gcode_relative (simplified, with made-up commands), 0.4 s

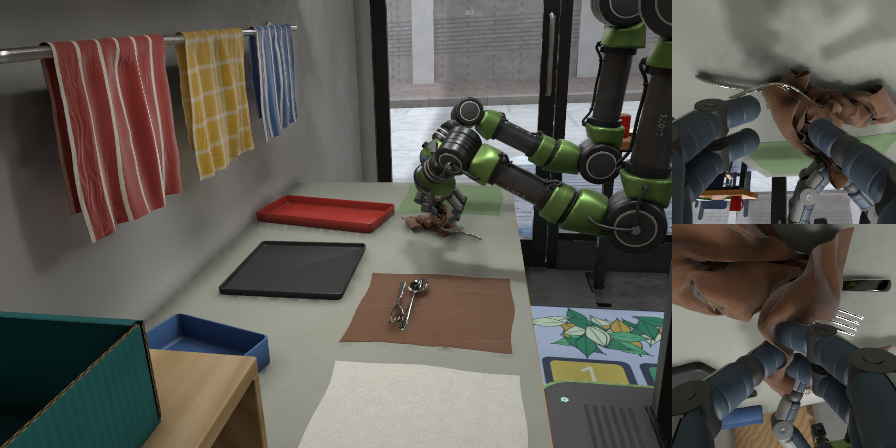R 495 -66 84, 0 62 -79, -99 13 10, 0, tips 0 -7 146, 12 5 148, -12 7 148. L 470 26 77, -12 -57 -81, 96 -28 5, 30, tips 0 24 145, 12 -23 146, -12 -23 147. Base. Camera 381 1334 515, 24 -91 -33, -97 -24 -6

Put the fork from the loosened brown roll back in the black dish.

T2 G91 G1 X-0.4 Y-0.5 Z-1.1 A3.5 B5.4 C9.0 S29.6
